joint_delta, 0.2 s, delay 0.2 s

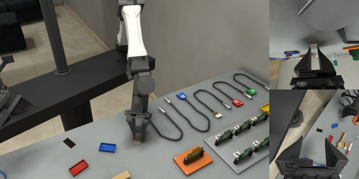R joints -16 -12 123 70 60 51, 270 -242 163, 13 49 -86, 90 31 30, 75. L joints 29 34 105 -2 77 -14, 493 25 13, 48 -53 -70, 74 67 1, 22. Camera 869 -305 620, -60 51 -61, 64 77 0

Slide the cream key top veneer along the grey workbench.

L528459558490565566499
